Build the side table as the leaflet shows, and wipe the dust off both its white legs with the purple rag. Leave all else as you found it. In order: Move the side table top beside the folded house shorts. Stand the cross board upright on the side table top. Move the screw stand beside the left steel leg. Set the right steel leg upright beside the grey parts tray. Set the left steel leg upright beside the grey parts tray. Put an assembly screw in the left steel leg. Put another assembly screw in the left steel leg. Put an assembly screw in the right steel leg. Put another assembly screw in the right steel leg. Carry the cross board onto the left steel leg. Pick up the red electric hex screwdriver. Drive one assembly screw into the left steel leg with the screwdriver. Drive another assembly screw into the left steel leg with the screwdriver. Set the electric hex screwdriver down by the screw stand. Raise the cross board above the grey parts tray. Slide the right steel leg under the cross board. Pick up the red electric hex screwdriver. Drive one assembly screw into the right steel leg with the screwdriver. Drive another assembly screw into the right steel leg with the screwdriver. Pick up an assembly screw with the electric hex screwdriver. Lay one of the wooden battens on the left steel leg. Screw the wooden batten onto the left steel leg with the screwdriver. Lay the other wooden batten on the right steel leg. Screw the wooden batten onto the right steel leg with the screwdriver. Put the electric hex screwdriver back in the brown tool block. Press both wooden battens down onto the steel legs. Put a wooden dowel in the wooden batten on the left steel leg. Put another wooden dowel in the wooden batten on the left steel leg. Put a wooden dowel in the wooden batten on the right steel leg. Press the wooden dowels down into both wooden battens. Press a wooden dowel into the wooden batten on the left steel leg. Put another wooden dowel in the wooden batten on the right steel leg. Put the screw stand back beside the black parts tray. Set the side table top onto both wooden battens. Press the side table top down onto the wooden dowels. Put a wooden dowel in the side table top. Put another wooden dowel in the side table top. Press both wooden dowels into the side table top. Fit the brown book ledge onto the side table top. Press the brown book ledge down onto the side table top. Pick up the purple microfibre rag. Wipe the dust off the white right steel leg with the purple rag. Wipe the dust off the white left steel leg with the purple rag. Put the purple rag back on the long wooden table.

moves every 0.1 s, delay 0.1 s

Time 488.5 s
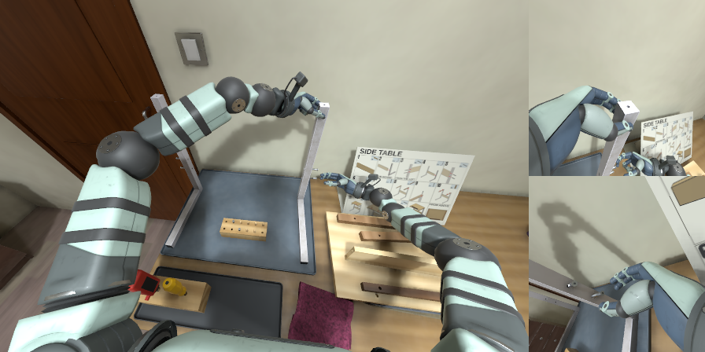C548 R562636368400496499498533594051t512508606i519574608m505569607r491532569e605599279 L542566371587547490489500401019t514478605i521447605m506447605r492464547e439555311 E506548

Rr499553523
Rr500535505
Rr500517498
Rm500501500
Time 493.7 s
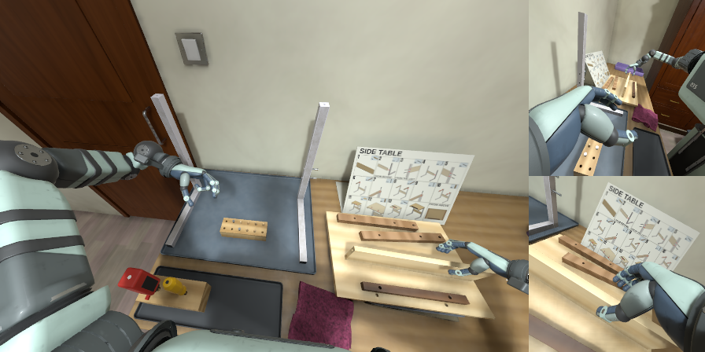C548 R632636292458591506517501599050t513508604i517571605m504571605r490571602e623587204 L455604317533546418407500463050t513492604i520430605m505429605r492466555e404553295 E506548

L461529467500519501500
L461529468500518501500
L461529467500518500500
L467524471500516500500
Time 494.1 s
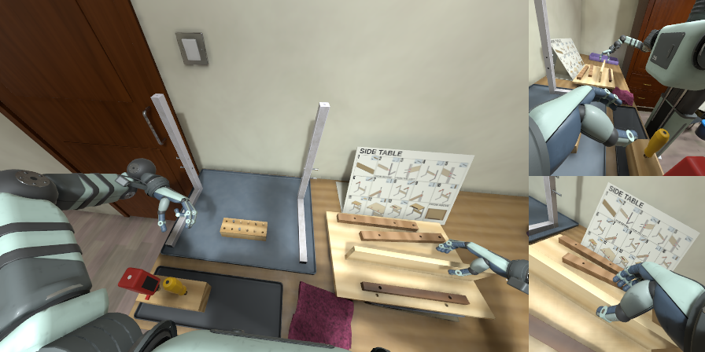C548 R632636292458591506517501599050t513508604i517571605m504571605r490571602e623587204 L440615305512546412401500486050t513492604i520430605m505429605r492466555e397562292 E506548

L482513484500509500500
L495504495
hold
hold
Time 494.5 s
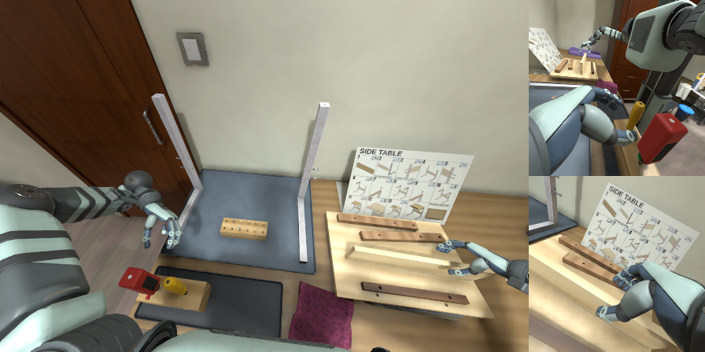C547 R632636292458591506517501599050t513508604i517571605m504571605r490571602e623587204 L430621297500546411400501501050t513492604i520430605m505429605r492466555e394567290 E506548

hold
R499499499
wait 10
Lt500503501i499496501m500498501r500501502
Lt500509501i499490501m499493501r500501516
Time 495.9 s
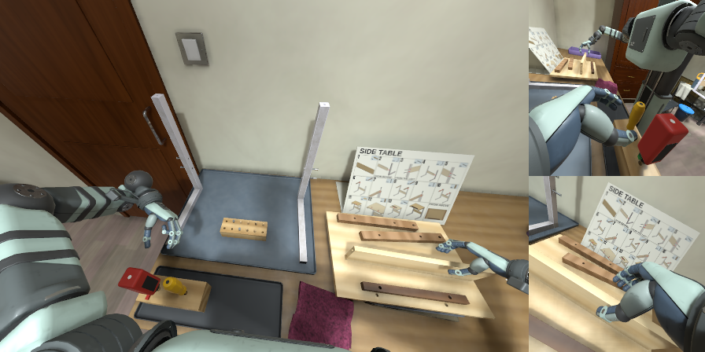C547 R632636292458591507517501599050t513508604i517571605m504571605r490571602e623587204 L430621297500546411400500501052t512493604i520428606m505429605r492466556e394567290 E506548

Lt500514500i498485500m499487501r499487537
Lt500515498i498487498m498484499r498460544
Li499492498r498449529
Lr499458510
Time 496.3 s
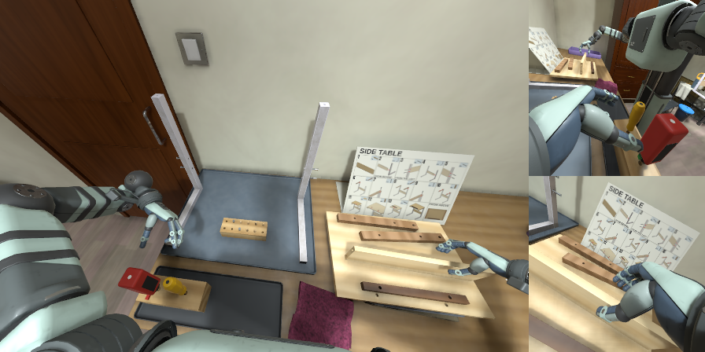C547 R632636292458591506517501599050t513508604i517571605m504571605r490571602e623587204 L430621297500546411400500501081t512509604i518412605m504413605r490433603e394567290 E506548

Lr500478499
Lm500499500r500490498
hold
hold
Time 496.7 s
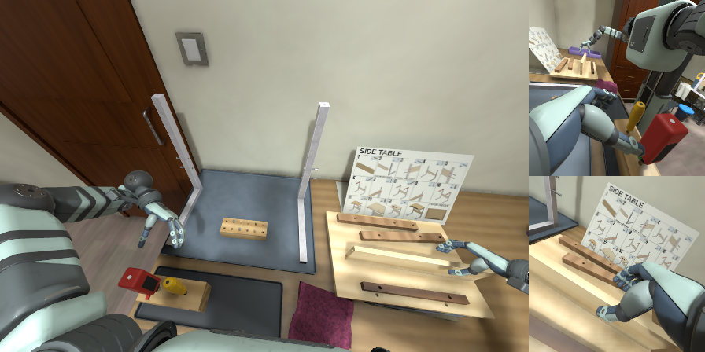C547 R632636292458591506517501599050t513508604i517571605m504571605r490571602e623587204 L430621297500546411400500501081t512511603i518411604m503411605r490411602e394567290 E506548

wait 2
Le499503499
Le496509496
L500500499e495510496
Le495511495
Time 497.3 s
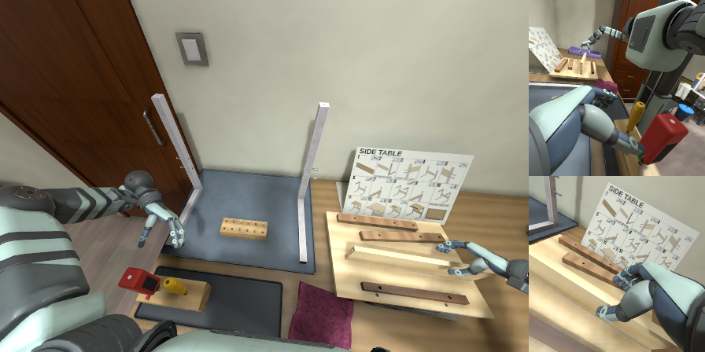C547 R632636292458591506517501599050t513508604i517571605m504571605r490571602e623587204 L430621297500546411400500501081t512511603i518411604m503410605r489410602e393568290 E506548

Le494511495
L497501496500501500500t500492501i500506501m500503500r500504500
L491505491500504501500t500491501i500508501m500505500r500506500
L487508489500506501500t500493501m500505500r500506500
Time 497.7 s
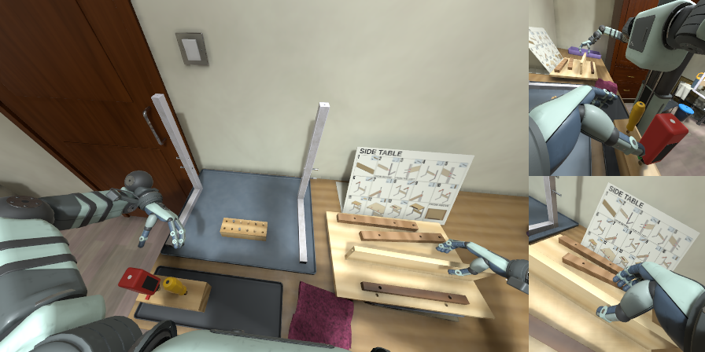C547 R632636292458591506517501599050t513508604i517571605m504571605r490571602e623587204 L429622296498546411400500502080t513507604i518415605m503412605r489413602e391572287 E506548

L490506492500505500500m500506500r500505500
L496502496
L499500498
hold
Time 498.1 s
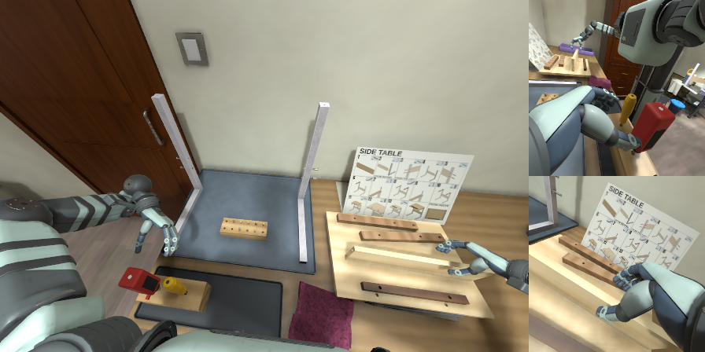C547 R632636292458591506517501599050t513508604i517571605m504571605r490571602e623587204 L426624294493545411400500508070t512502604i518419605m503419605r490419602e390573287 E506548

hold
L500499513494498498500
L500499527487496496500
L499499529487495496500
L499499517492496497500
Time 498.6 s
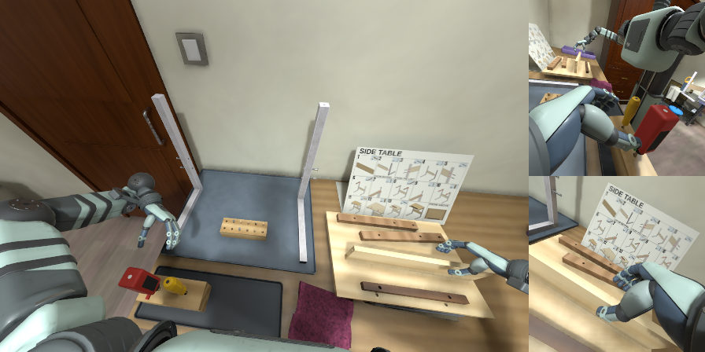C547 R632636292458591507517501599050t513508604i517571605m504571605r490571602e623587205 L426624300497537407400503505070t512502604i518419605m503419605r490419602e391574288 E506548

L499499505497498499500
hold
hold
hold
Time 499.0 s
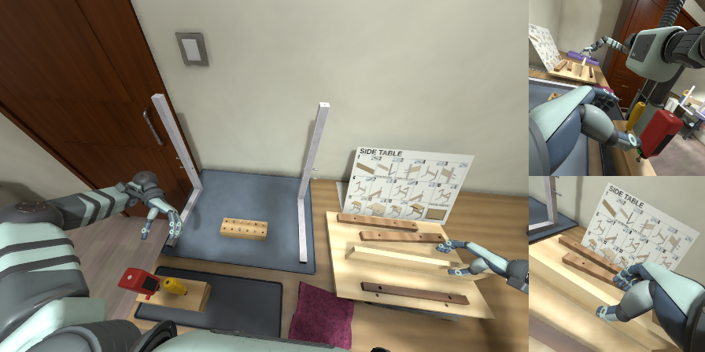C547 R632636292458591507517501599050t513508604i517571605m504571605r490571602e623587204 L426623304501530405400506500070t512502604i518419605m503419605r490419602e391577288 E506548

hold
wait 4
R498502500t500504500i500497500m500497500r500497500
R497505501501500500500t500505500i500495500m500495500r500495500
R494510502t500505500i500495500m500495500r500495500 L500500499
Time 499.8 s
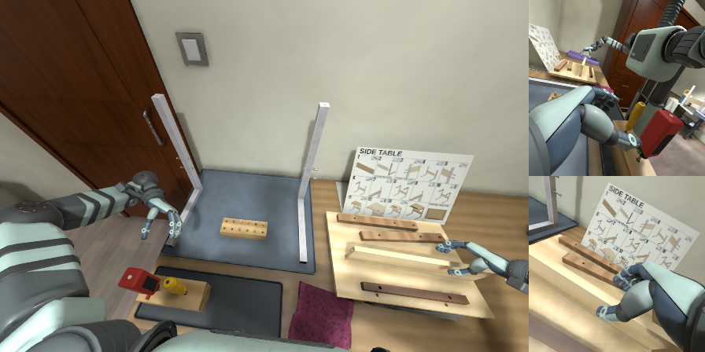C547 R632637292458591507517501599047t513510604i517569605m504569605r490570602e623588204 L426623304501530405400506500070t512502604i518419605m503419605r490419602e391577288 E506548

R491515502501500501500t500504500i500496500m500495500r500495500
R490516502t501512498i500493499m500497499r500497500
R491516501t499500500i500499500m500499500r500499500
R492516501t500504500i500497500m500498500
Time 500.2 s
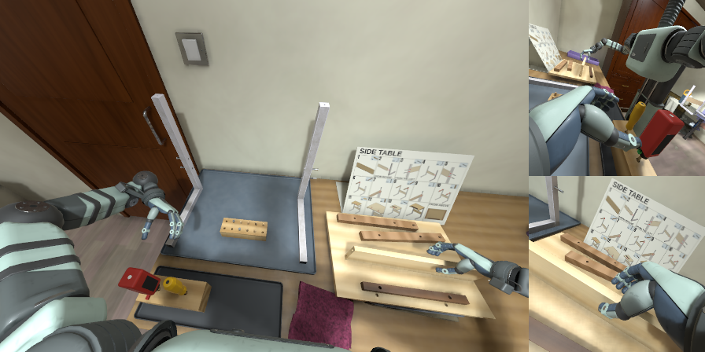C547 R628643294457590507517500599032t513518604i517562605m504564605r490564602e622589204 L426623304501530405400506500070t512502604i518419605m503419605r490419602e391577288 E506548

R492515501t500496501i500502501m500500501
R492515500i500501500
R492515500
R493514500t500499500
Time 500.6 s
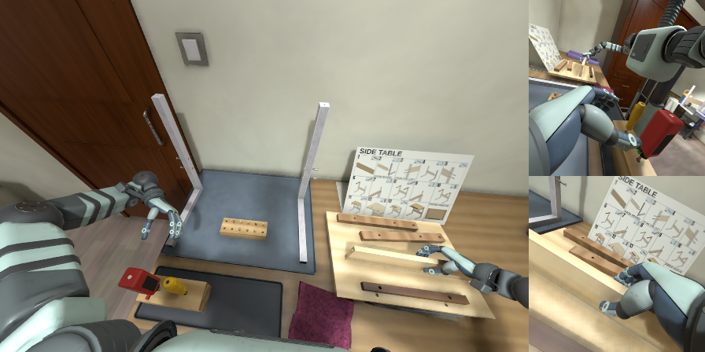C547 R625650294457590507517500599035t513516605i517563606m504564606r490565602e622590204 L426623304501530405400506500070t512502604i518419605m503419605r490419602e391577288 E506548

R494512500
R496508500
R497504500
hold
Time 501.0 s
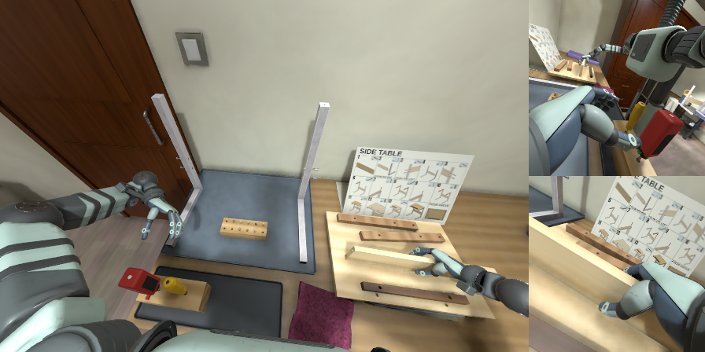C547 R623655295458590508517499599036t513515605i517563605m504564606r490565602e622591204 L426623304501530405400506500070t512502604i518419605m503419605r490419602e391577288 E506548

R499503498
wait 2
Rt501507500i500494500m500494500
Rt501514500i500489501m500487500
Ri500488500m500486499
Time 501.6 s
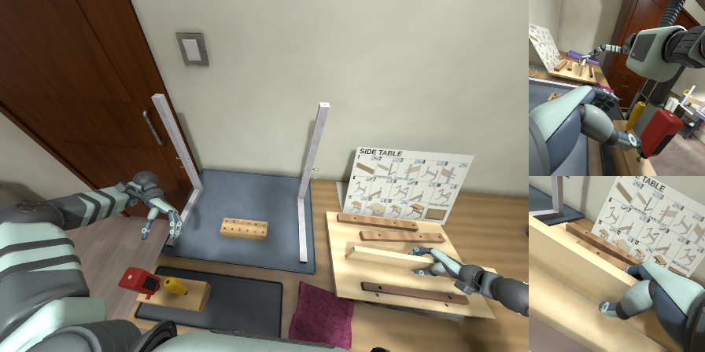C547 R623655295458591508517499599029t513519605i517560605m504561606r490565602e622591204 L426623304501530405400506500070t512502604i518419605m503419605r490419602e392577288 E506548

Rt501510500
Rt501515498
Rt502520495m500499500
Rt502525492
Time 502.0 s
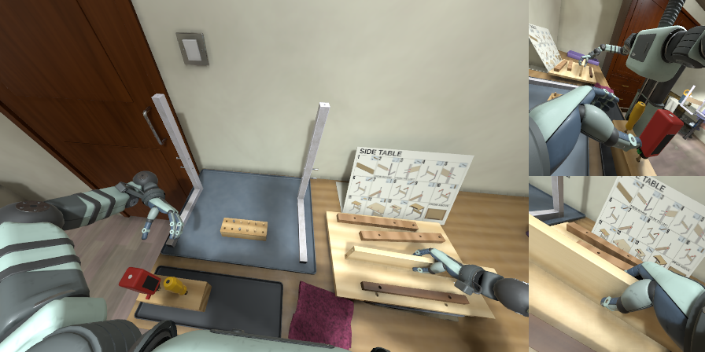C547 R623655295458591507516500599013t514524606i517551605m504550605r490565602e622591205 L426623304501530405400506500070t512502604i518419605m503419605r490419602e392577289 E506548

Rt502527490m499498500
Rt502525490i501498500m499496500
Rt501523490i501495499m500493498
Rt500521491i500493499m501490497
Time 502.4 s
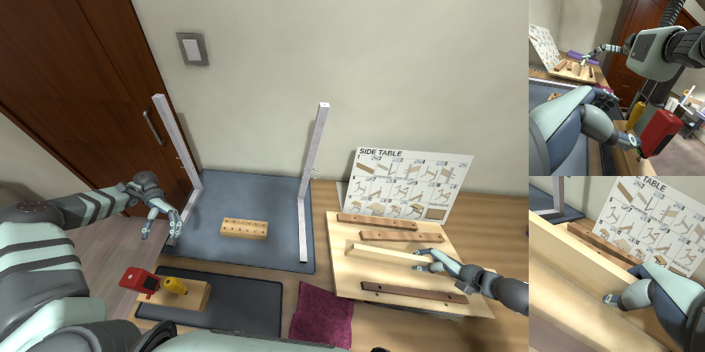C547 R623655295458591507516500599011t514529605i518553606m503552607r490565602e623591205 L426623304501530405400506500070t512502604i518419605m503419605r490419602e392577289 E506548

Rt500520491i499491497m501490496
Rt500518493i499493497m501494497r500498500
Rt503530486i499483493m501489495r500495500
Rt507545470i498474487m501484492r500492500
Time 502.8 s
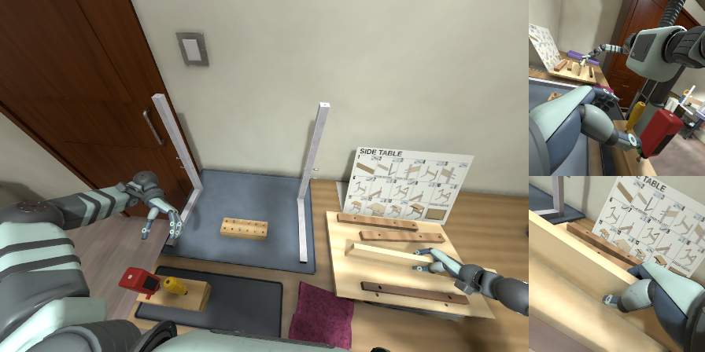C547 R623655295458591507516499599011t513528605i518551605m503551606r490562602e622591205 L426623304501530405400506500070t512502604i518419605m503419605r490419602e392577288 E506548

Rt508549463i498471484m501482491r500490500
R499502498500500501500r500489500
Rr500488500
Rr500490500
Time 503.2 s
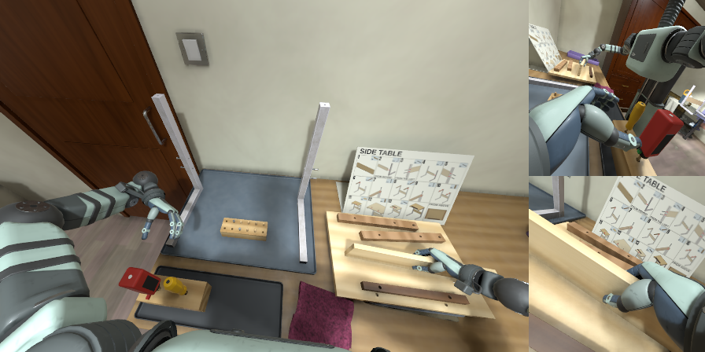C547 R623655295459591507516499599009t514529605i518550605m504551606r490551603e622591205 L426623304501530405400506500070t512502604i518419605m503419605r490419602e392577288 E506548

Rr501491496
Rr501489495
hold
Rt507548464r501491496
L500499499
R500500498 L499498500500498500500
R500496498 L497496501501494501500
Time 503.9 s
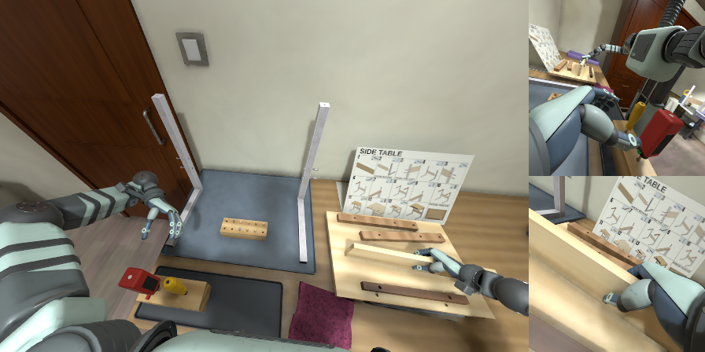C547 R623655295459591507516499599009t514528605i518550605m504550606r489550603e622591205 L426623304502530405400506500070t512502604i518419605m503419605r490419602e391577288 E506548

R499488498 L492492503502487502500e490492487
R499476500 L488487505503480502500
R498463503 L484485506503475503500
R497453506i499469483m500485492r500497499 L483484507503472503500
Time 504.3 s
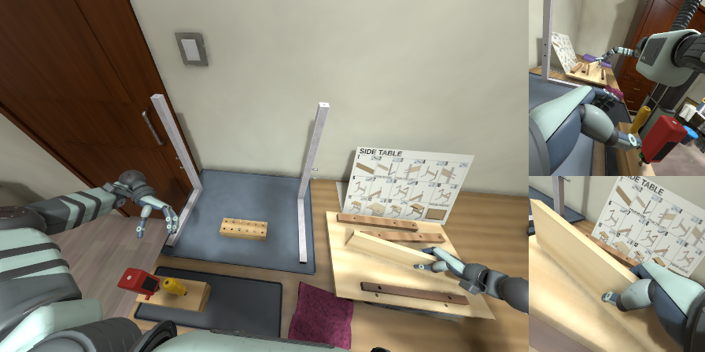C548 R622649295458590507516500599008t518529605i517552606m504549606r490545601e622590203 L423619307522533408403503477070t512502604i518419605m503419605r490419602e384574279 E506548

R496449510 L484483508503472503500
R496452511t501546464i499468481 L485484508503473503500
R497467507 L487486506503477503500
R499483503 L490488504502481502500
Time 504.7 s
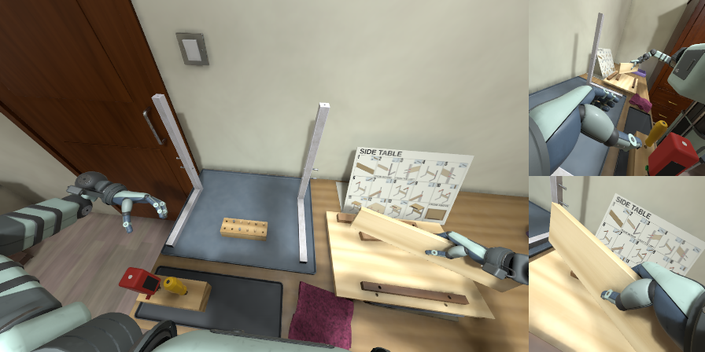C547 R621629299458591507517500599007t520531604i517553606m505549606r490544601e624587207 L418612311555540427420500440070t512502604i518419605m503419605r490419602e380571268 E506548

R500491501t499545465i498467481m499484491r501498499 L492490503502483502500
R500494500 L493491503501484501500
L493491504501484501500
Rm501486492 L492493504501484501500
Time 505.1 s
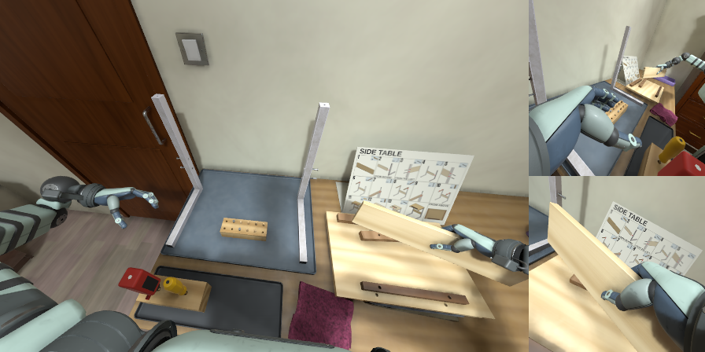C548 R621626300458591507516500599007t519531604i517553606m503548606r490545601e624586208 L414608314571543444438500421070t512502604i518419605m503419605r490419602e381561268 E506548

L490494505501483501500e505474494
L488497511500478501500e503476489
Rt498545466m504488494 L486498516500474500500e504476486
L485500517500472500500e505478490
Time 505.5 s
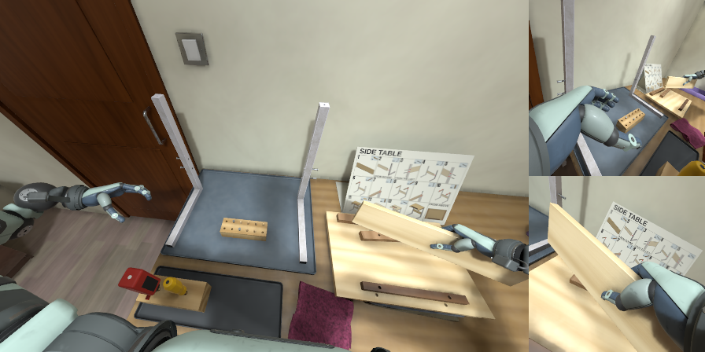C547 R621626300458590507516500599007t519531604i517553606m500547605r490544601e624586208 L410606320584545469465500406070t512502604i518419605m503419605r490419602e383550264 E506548

L485500518500472500500
Rt498545465m501486492r500498499 L486500519500471500500
L486500519500471500500
L487500518500472500500e514481508
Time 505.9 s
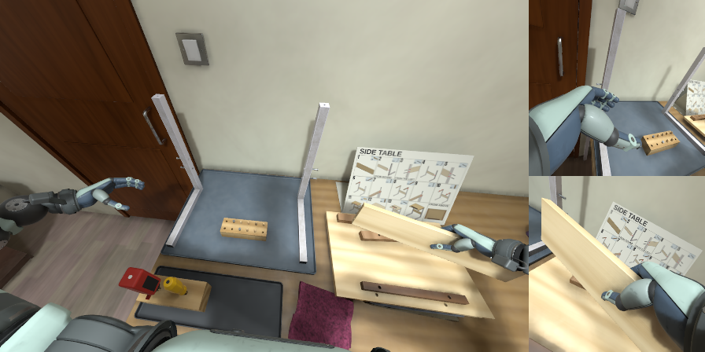C547 R621626300458590507516500599008t518530604i518552606m505549606r490546601e624586208 L404606330589545507508500400070t512502604i518419605m503419605r490419602e387541263 E506548

Rt498546465m499484491 L488499518500472499500e517482513
L490500518500471499500e519483516
L492501517500471500500e522484520
Rm505486493r501495498 L495503515500471500500e522486520
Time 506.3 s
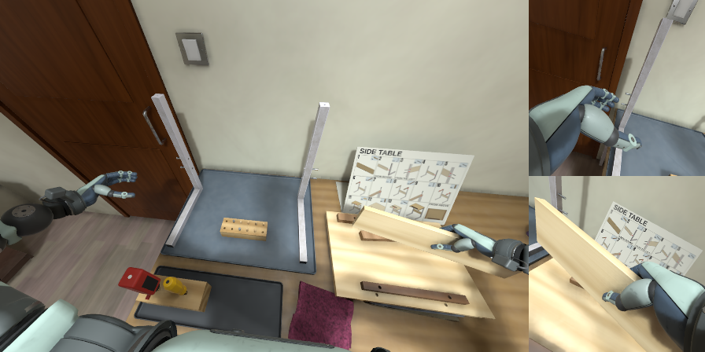C547 R621626300458590507516500599008t516530604i518553606m500549606r490547602e624586208 L399606339578545543548500413070t512502604i518419605m503419605r490419602e395533270 E506548

L497504514500471500500
L498505513500471500500
Rt499546465i497468482m498483491 L498505512500472499500
L498505512499473499500
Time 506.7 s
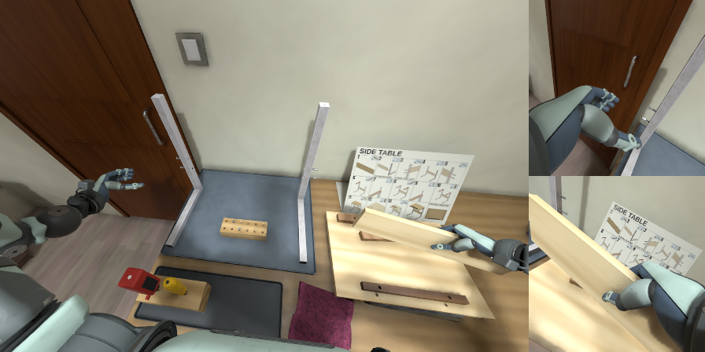C547 R621626300458590507516500599009t516530605i518552606m507550606r490548602e624586208 L397608345556546569577500437070t512502604i518419605m503419605r490419602e401530274 E506548

Ri497470483 L499505512499474500500
L500504510500478501500
Ri496473485 L500502507500483500500e538492519
L498502506500485500500e537497520
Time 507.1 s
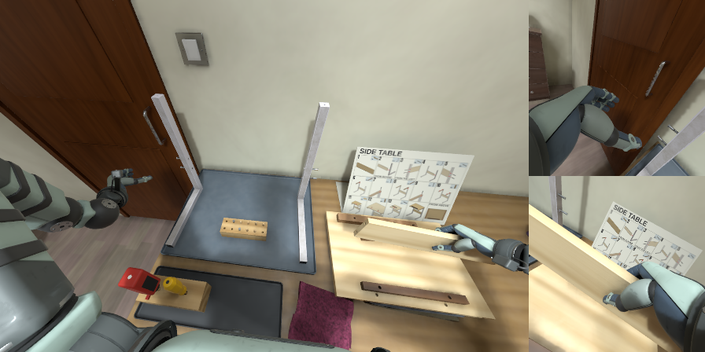C548 R621626300458590507516500599009t513528605i519550606m509550606r490550603e624586208 L396611351525546585596500472070t512502604i518419605m503419605r490419602e419524285 E506548

Rm496482490 L497501505500488500500e529502518
L497500504500491500500
Rt504548465i496474485m498483491r501491496 L497500502500494500500
Ri496473485m502486493
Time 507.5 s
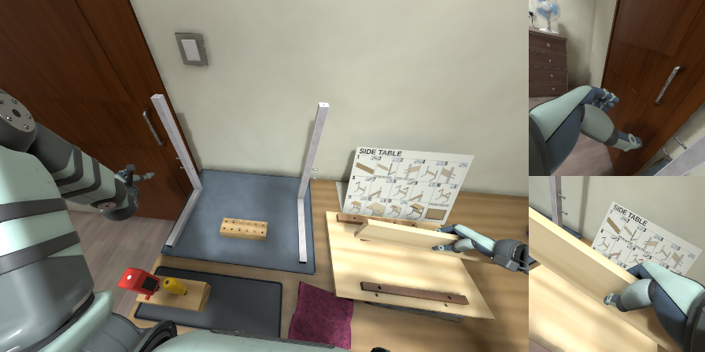C548 R621626300458590507516500599009t510528605i519550606m502550606r490550603e624586207 L395611354513546588599500486070t512502604i518419605m503419605r490419602e427524289 E506548

hold
hold
hold
hold
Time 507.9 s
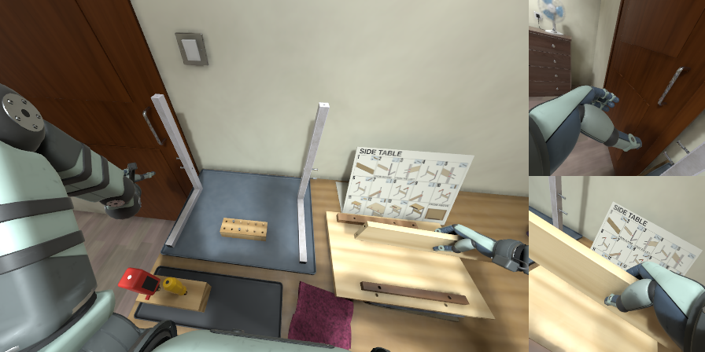C548 R621626300458590507516500599009t510528605i519550606m503550606r490551603e624586207 L395611354511546588599500488070t512502604i518419605m503419605r490419602e428524290 E506548

hold
Rt508548465m501485492r501492496
hold
L497500499
hold
Rm502486493r500493497
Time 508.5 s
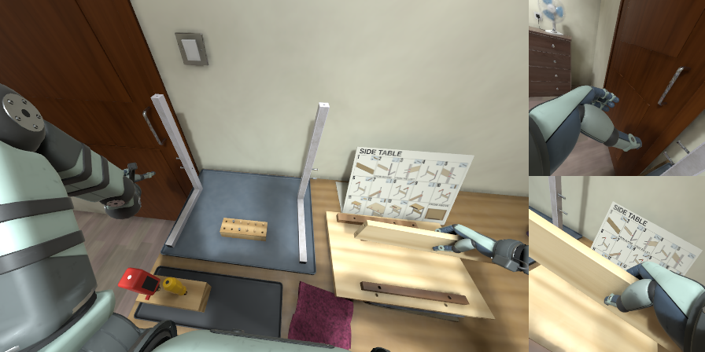C547 R621626300458590507516500599009t510528605i519550606m502550606r490550602e624586208 L395611354510546588599500488070t512502604i518419605m503419605r490419602e428525290 E506548

hold
hold
B499500500
B494500500
Rt509548465 B484499499
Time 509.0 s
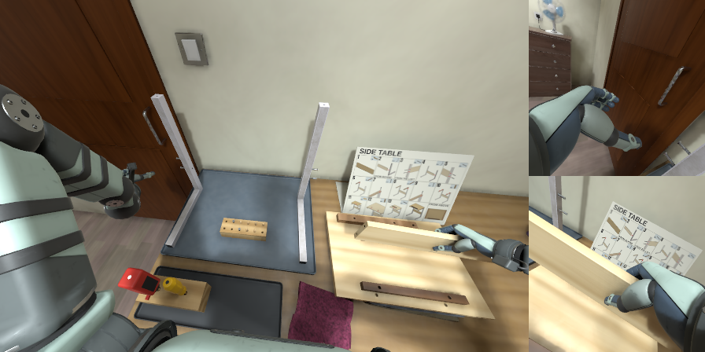C548 R621626300458590507516500599009t510528605i519550606m502550606r490551602e624586207 L395611354510546588599500488070t512502604i518419605m503419605r490419602e428525290 E506548

B474498499
B464497499
Rt509548464 B455497499
B447497498
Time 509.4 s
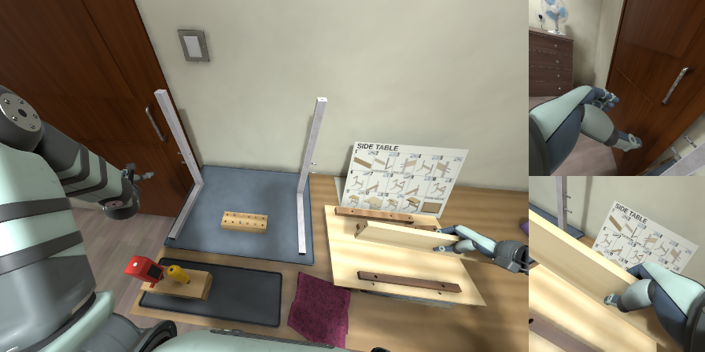C548 R621626299458590507516500599009t510528605i519550606m502550606r490551602e623586203 L395611353510546588599500488070t512502604i518419605m503419605r490419602e427524286 E506548

B440495498
B434491502
B429488506
B428490503
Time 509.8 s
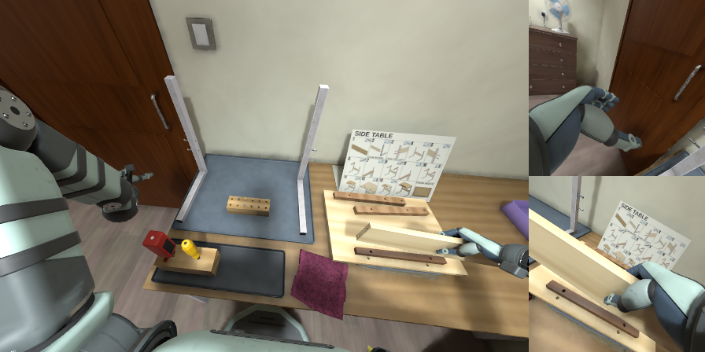C549 R625624293459591506516501599009t511528605i519550606m502550606r490551602e631587195 L399614348511547588599498488070t512502604i518419605m503419605r490419602e436522278 E506548

Rt510548463i497472484 B430493499
B436498496
B443501495
B450502496
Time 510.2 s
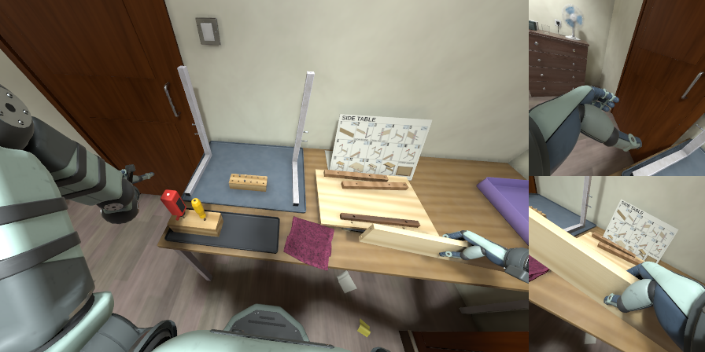C548 R623626297457590508517499599009t511529605i518551606m502550606r490550602e623587202 L397609351510545589599501488070t512502604i518419605m503419605r490419602e429523286 E506548

R491497511499500499500t509547464i498470483 L491510510 B455501497
B459502493
B468501493
R519506487 B477497497
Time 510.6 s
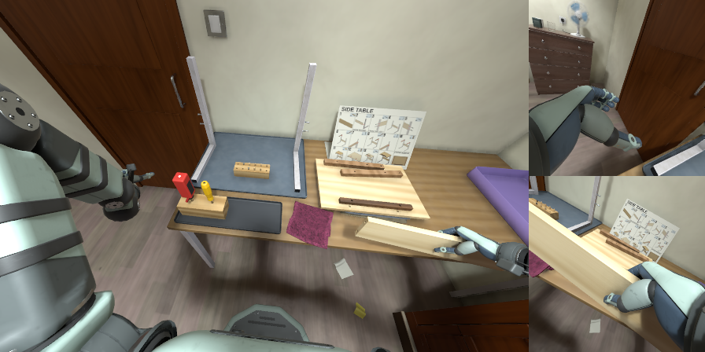C549 R626624295460591506516501599009t512529605i518551606m502550606r490550602e633587199 L400614350511546588599498488070t512502604i518419605m503419605r490419602e439523282 E506548

L527495502
L521507515498499501500
L505512514
hold
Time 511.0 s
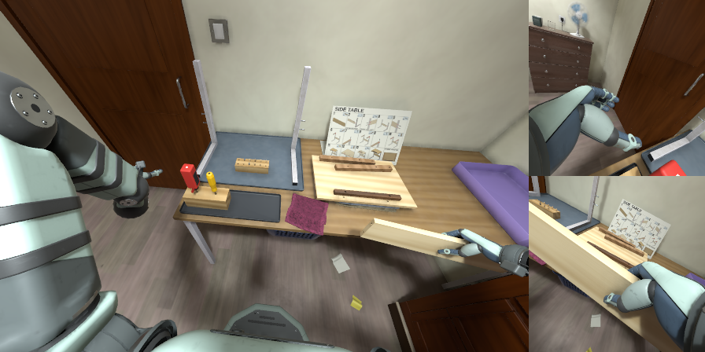C547 R631627300458590508517499599009t512529605i518551606m502550606r490550602e633587210 L406610355514543589599497486070t512502604i518419605m503419605r490419602e442524292 E506548

L497501493
L503497490499499503500
R506501498 L506498494
L504501498498498504500
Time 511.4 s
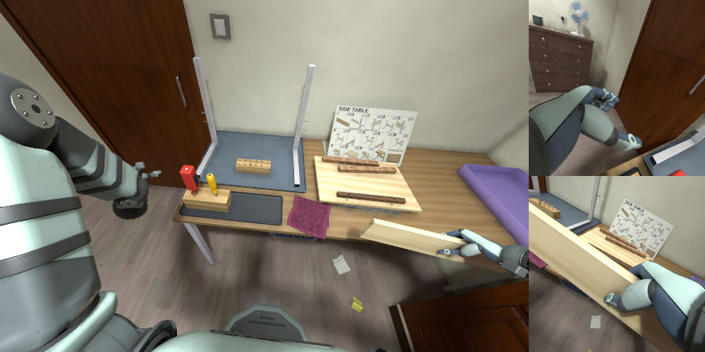C548 R631626298459591508517499599009t512529605i518551606m502550606r490550602e635587207 L406612353514544589599497486070t512502604i518419605m503419605r490419602e444524290 E506548

L501503500498498504500
L499502499498498504500
R502500499500500500500t510547464m502486494 L504502498499498502500e488508504
R500501500 L517509496499498502500e497515514
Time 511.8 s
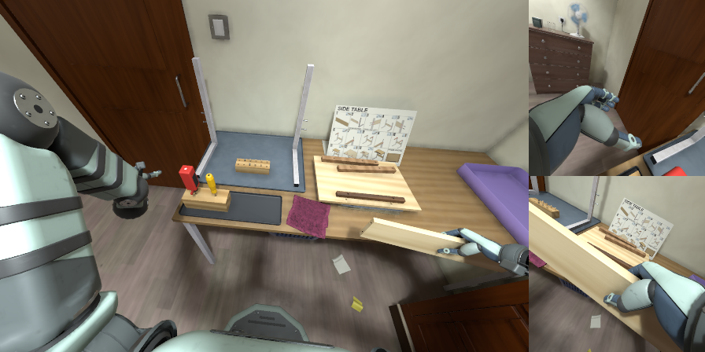C548 R631626299459591508517500599009t512529605i518551606m502550606r490550602e635587206 L405612353513545588599498487070t512502604i518419605m503419605r490419602e445524289 E506548

R495502504 L533519495499497502500
R482502513 L542526496498497502500
R467502521 L543527496499497502500
R455501525500499500500i498469482r500496499 L541526496500497502500
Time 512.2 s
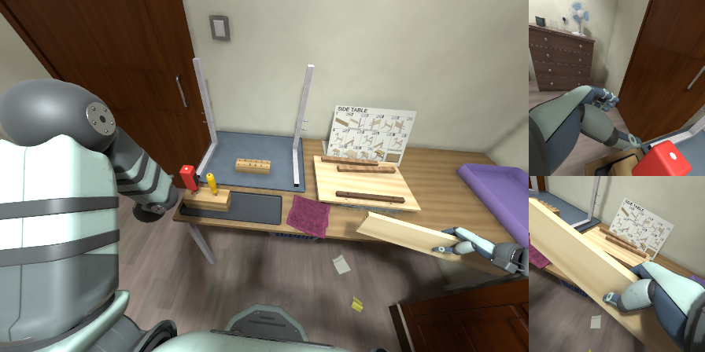C548 R625627302459591508517500598009t514529605i518552606m502549606r490548601e635587209 L418619353511546588599499489070t512502604i518419605m503419605r490419602e459536302 E506548

R450501526 L539525496500497501500
R450501526500499500500 L527516496
R450502526t506546464i498468481 L513507496
R449502527500499501500
